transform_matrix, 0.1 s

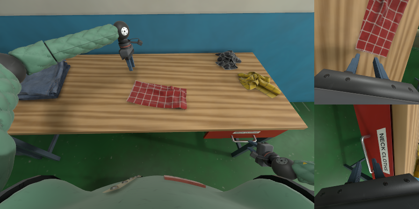R 383 -545 727, 71 1 -71, 71 0 71, 31. L 808 156 950, -22 -15 -96, -97 11 21, 40. Base. Head 0 54. Camera 133 -4 1495, 58 0 -82, 0 -100 0
right matrix: -0.010 0.708 0.707 0.383 1.000 0.003 0.011 -0.545 0.006 0.707 -0.708 0.727; gripper: 0.031
left matrix: -0.078 -0.972 -0.223 0.808 -0.982 0.113 -0.149 0.156 0.170 0.208 -0.963 0.950; gripper: 0.040
base: 0.000 0.000 0.000
head: -0.001 0.949

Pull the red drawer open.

right matrix: -0.010 0.708 0.706 0.390 1.000 0.003 0.011 -0.544 0.006 0.706 -0.708 0.721
left matrix: -0.078 -0.972 -0.222 0.808 -0.982 0.113 -0.149 0.156 0.170 0.206 -0.964 0.950
head: 0.001 0.948
